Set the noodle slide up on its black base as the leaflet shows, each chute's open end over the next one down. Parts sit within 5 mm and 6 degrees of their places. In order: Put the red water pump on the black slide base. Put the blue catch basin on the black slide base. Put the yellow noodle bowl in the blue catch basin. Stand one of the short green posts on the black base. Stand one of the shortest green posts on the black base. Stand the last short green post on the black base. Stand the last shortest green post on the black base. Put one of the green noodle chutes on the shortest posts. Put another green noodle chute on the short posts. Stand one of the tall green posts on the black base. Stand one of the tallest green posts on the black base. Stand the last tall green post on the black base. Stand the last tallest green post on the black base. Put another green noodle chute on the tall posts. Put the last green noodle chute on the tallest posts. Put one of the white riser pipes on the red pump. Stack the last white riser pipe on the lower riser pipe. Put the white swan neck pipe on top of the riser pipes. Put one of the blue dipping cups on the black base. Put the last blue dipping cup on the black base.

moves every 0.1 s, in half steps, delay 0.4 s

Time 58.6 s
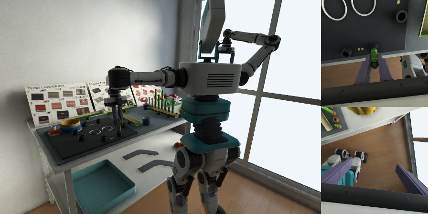C516 R627516580500600500594500533128e681468531 L442598482513598487572500570019e459519420

hold
hold
L501500503
hold
hold
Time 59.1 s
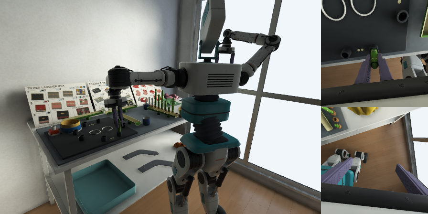C516 R627516580500600500594500533128e681468531 L442599482512598487572500570019e459519421

L501500503503500499515
hold
hold
hold
hold
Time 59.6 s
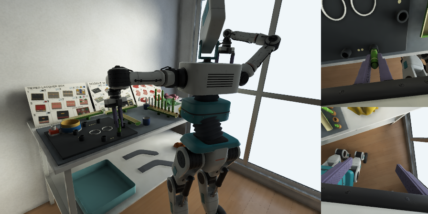C516 R627516580500600500594500533128e681468531 L442599482512598487572500570019e458519421

hold
hold
hold
hold
hold
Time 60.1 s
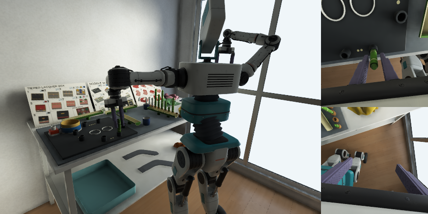C516 R627516580500600500594500533128e681468531 L442599482513598488572499570034e459519421

hold
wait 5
L500476500500500500506
L500450500
L500436500
L501432503
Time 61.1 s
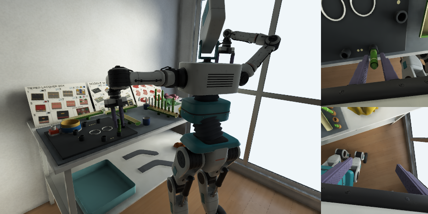C516 R627516580500600500594500533128e681468531 L442599482513598488572499570034e459519420

L510440519499498502500e490506509
L521456540501496503500e479508522
L532476566503494503500e465504540
L544492586503492503500e453504555
L552500593505490504500e451508567
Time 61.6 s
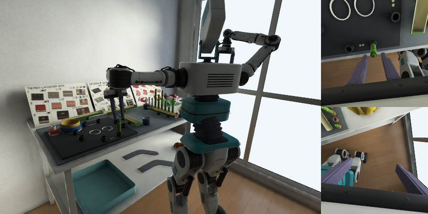C516 R627516580500600500594500533128e681468531 L443583483512599488571500570040e459519420

L554502594505490504500
L557502591505490504500
L560502590505488504500
L561504586507488505500
L564504585507488505500
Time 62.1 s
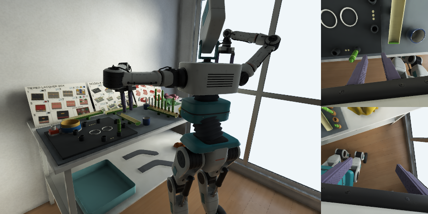C516 R627516580500600500594500533128e681468531 L455580506508599492565500576040e447521436

L566504584505488504500
L569506582504490506500
L570506579504490506500e495502618
L574508576506488507500
L577508573506488507500
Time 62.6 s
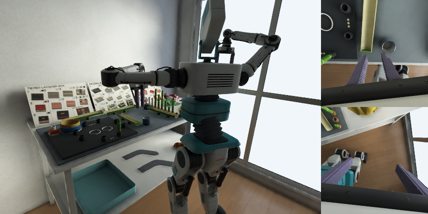C516 R627516580500600500594500533128e681468531 L473581530504600497557500582040e438523465

L578510569505490504500
L579512567505490504500
L582512564504488506500
L586512561504490506500
L586514559504490506500
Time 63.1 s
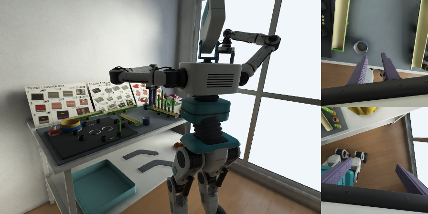C516 R627516580500600500594500533128e681468531 L494583551497600501548500588040e441525499

L588514555504490506500
L589516552504490506500
L590518550504490506500
L592518546505490504500
L592520544505490504500
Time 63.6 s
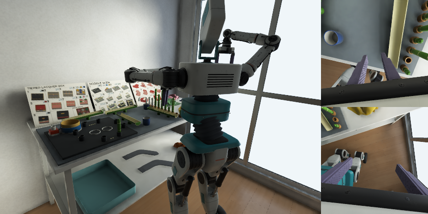C516 R627516580500600500594500533128e681468531 L518587568491600503539501592040e459527528

L587524540502492505500
L568532529503494503500
L546538520504496501500
L522548511
L506554502
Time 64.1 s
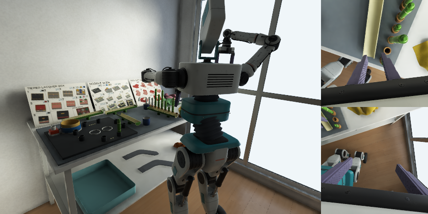C516 R627516580500600500594500533128e681468531 L541592579485599504530501595040e480528543

L500550500
L497540501
L498522499500500500500
L500506500
hold
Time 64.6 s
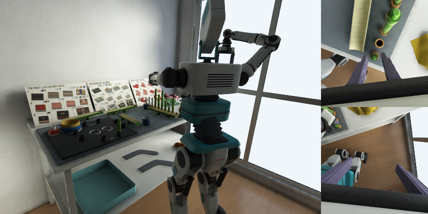C516 R627516580500600500594500533128e681468531 L549605583483598505527500596040e493535548

hold
L500500500500500500460
hold
hold
hold
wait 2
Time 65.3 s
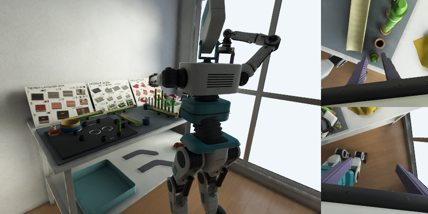C516 R627516580500600500594500533128e681468531 L549608583483598505527500596040e493536547

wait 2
L500476500
L498454499
L489446496
L474448490
L445458481e446468484
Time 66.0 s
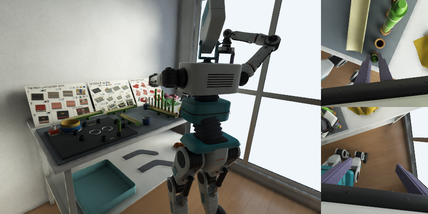C516 R627516580500600500594500533128e681468531 L549608583483598505527500596019e493535548

L418470468e417480466
L404482461e410490455
L401490457
L400494455
L400494455
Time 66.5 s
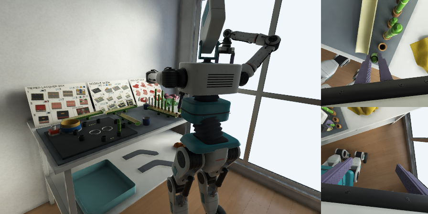C516 R627517580500600500594500533128e681468531 L540595580483598506527499596019e480528544

L400496453
L404496450
L406494449
L404494448
L405494446
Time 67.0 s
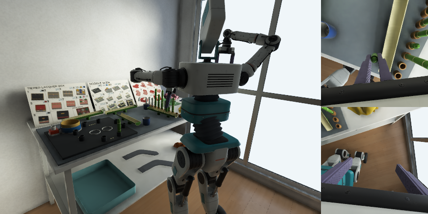C516 R627517580500600500594500533128e681468531 L512592567484599505528499596019e456527524

L408494445
L408496443
L407496440
L411496437
L411496436
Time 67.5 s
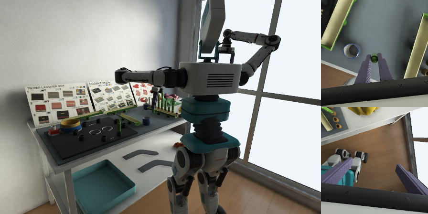C516 R627516580500600500594500533128e681468531 L486590553484599505528499596019e440526495

L413496436
L414496434
L415498433
L415500431
L419500428500500500500e537496411
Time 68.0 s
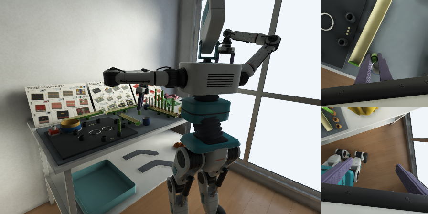C516 R627516580500600500594500533128e681468531 L460589536484599505528500596019e438524462

L419500428e537502420
L421500427
L422500425
L423502423
L423504421e534502457
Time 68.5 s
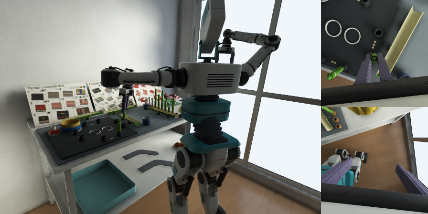C516 R627517580500600500594500533128e681468531 L437589516484599505527499596019e447522435

L426504420
L429504419
L431506418
L431506418e518506481
L433510418
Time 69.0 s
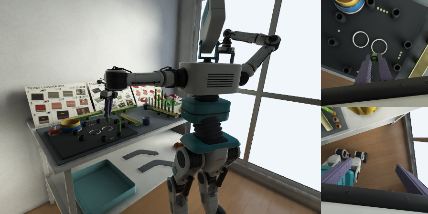C516 R627516580500600500594500533128e681468531 L415589495484599505527499596019e457521422

L440514423
L457522445
L476528469
L490520487
hold
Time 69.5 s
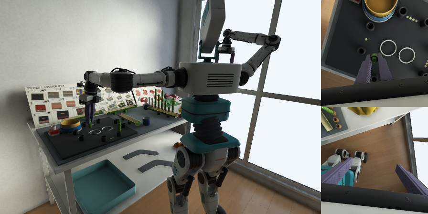C516 R627516580500600500594500533128e681468531 L396592472484599506527499596019e462521417

hold
hold
L500500500
L502504501
L502508501
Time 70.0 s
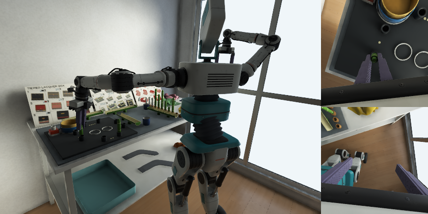C516 R627516580500600500594500533128e681468531 L391596466484599505527500596019e462522417

L500510500
L500512500
L502512501
L500510500
L499510502
L499512502
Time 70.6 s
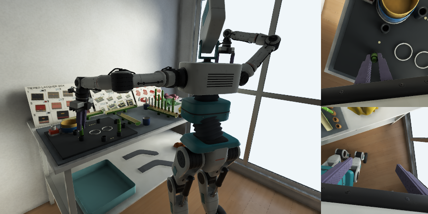C516 R627516580500600500594500533128e681468531 L391598466484599505527500596019e462522417

L501512503e497508501
L501512503e498508499
L499510502e501506503
L499510502
L499512502
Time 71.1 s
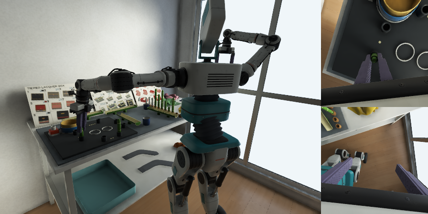C516 R627516580500600500594500533128e681468531 L391601465484599505527500596019e461522418

L499512502
L499512502
L499510502
hold
hold
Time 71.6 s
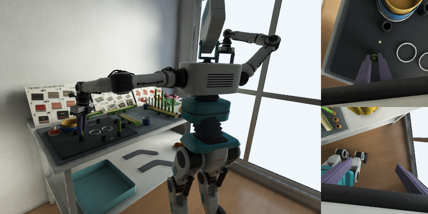C516 R627516580500600500594500533128e681468531 L391604465484599505527500596019e461523418

L500500500
hold
hold
hold
hold
L500500500500500500515
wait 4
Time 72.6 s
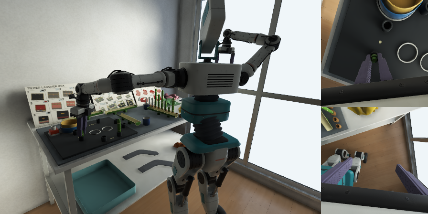C516 R627516580500600500594500533128e681468531 L391605465484599505527500596019e461523418

hold
hold
hold
L499478502501500498506
L500454504
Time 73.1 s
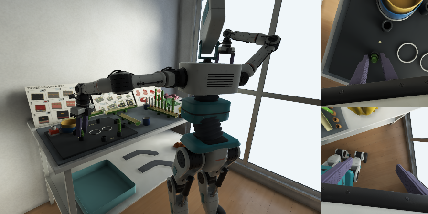C516 R627516580500600500594500533128e681468531 L391605465484599505527500596034e461523418

L506442507
L512442513500502500500
L531454536500504500500e503498497
L552466561500506500500e500502500
L561474575500508500500e493500506
L567482582500508500500e486498514
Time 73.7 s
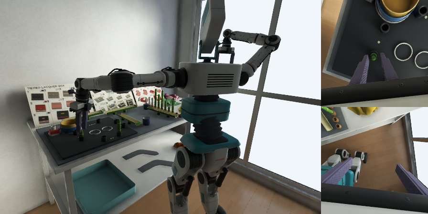C516 R627516580500600500594500533128e681468531 L392595467484599506528499596040e462521417

L568484584500508500500e483498517
L570484585501508498500e476500523
L571484583501508498500e471500532
L569484582500508500500e465500540
L569486582501508498500e462504548
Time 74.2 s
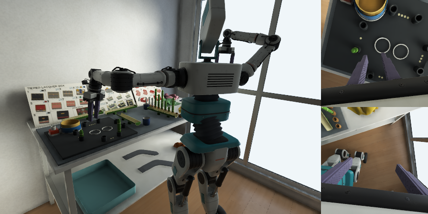C516 R627517580500600500594500533128e681468531 L408587485484598506534500594040e460521419

L568484584501508498500
L571486583501510498500
L569484582500510500500
L569484582500508500500
L569484582501508498500
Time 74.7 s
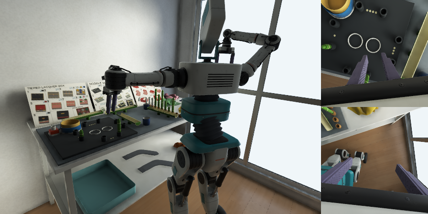C516 R627517580500600500594500533128e681468531 L427583508484598508541500591040e450521432

L569484582501508498500
L568484584500508500500
Re502500501 L568484584500508500500e483496609
L569484582501508498500
L569484582503508499500
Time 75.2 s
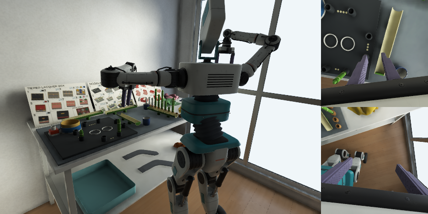C516 R627516580500600500594500533128e681468531 L445578529485599508548500588040e441522450

L571486583502510501500
L571484583500510500500
L569484582500508500500
L569484582502508501500
L569484582502508501500e542484591
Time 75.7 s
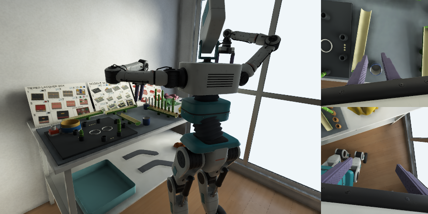C516 R627516580500600500594500533128e681468531 L464574552486599509554500584040e437521482

L569484582503508499500
L569484582501510498500
L569484582500510500500
L568484584502508501500
L570484585502508501500
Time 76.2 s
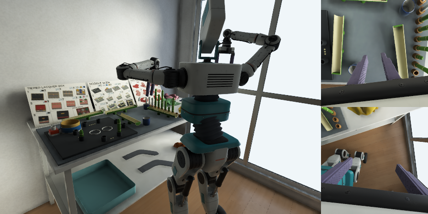C516 R627516580500600500594500533128e681468531 L484570576486599510561501579040e447519512

L569486582503508499500
L563498576503508499500
L555518568502508501500
L542554553504506501500
L526588534
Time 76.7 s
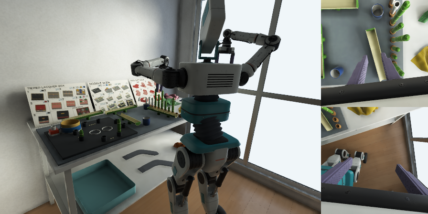C516 R627516580500600500594500533128e681468531 L505565601487599510568501574040e471514538

L511604517503502499500
L503606508
L501596503
L502580501
L500560500
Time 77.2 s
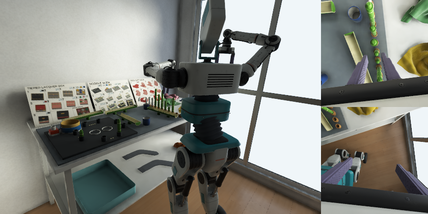C516 R627516580500600500594500533128e681468531 L517578615487598512571501570040e484521545

L500544500
L498524499
hold
hold
hold
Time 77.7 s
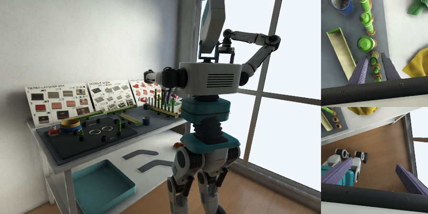C516 R627516580500600500594500533128e681468531 L518601616488598512571500570040e484531545

L500500500500500500460
hold
hold
hold
hold
hold
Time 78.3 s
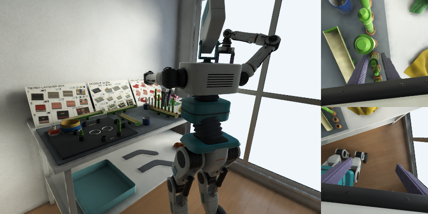C516 R627516580500600500594500533128e681468531 L518602616488598513571500570030e484532545

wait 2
L501478503
L500456500
L498444495
L489444483
L472452457
L456460431
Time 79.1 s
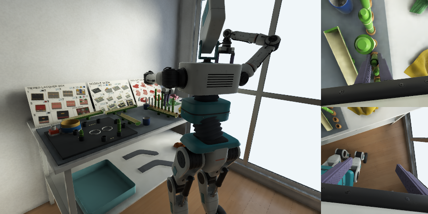C516 R627516580500600500594500533128e681468531 L517599616487598512571500570019e484530545

L447470420
L445478414
L446482413
L444484412
L444486412
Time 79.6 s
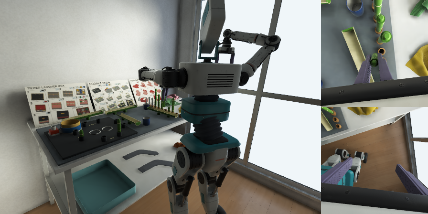C516 R627516580500600500594500533128e681468531 L510586605488598514572499570019e468524536

L445486410
L444486412
L444486412
L444486412
L444486412
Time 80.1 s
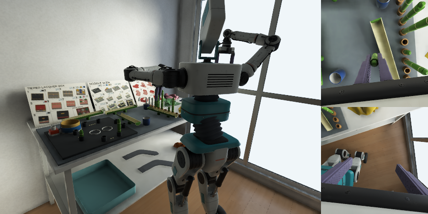C516 R627516580500600500594500533128e681468531 L495581580488598514572499570019e449523516

L446484413e473490393
L446484413e482486390
L444484412
L444486412
L446486413
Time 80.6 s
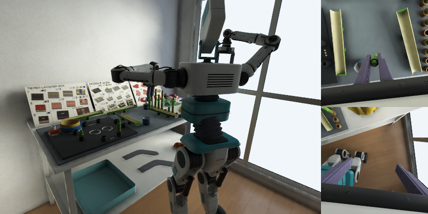C516 R627516580500600500594500533128e681468531 L480577556488598514572499570019e438522488

L445484414
L443484414
L445484414
L445484414
L446484413
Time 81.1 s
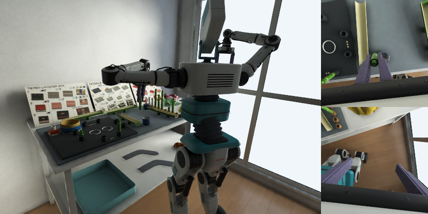C516 R627516580500600500594500533128e681468531 L464572532488598513572499570019e440521454

L446486413e561520414
L443486414e560520429
L445486414e565496433
L446490413e567478438
L447508415e568480447
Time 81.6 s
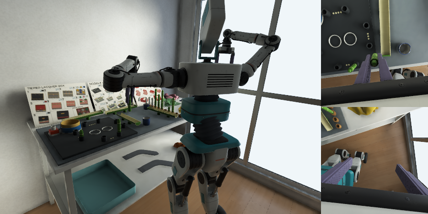C516 R627516580500600500594500533128e681468531 L449568507488598513572499570019e455524425

L449530420
L453552428
L458566437
L462572442
L468572449e528518487
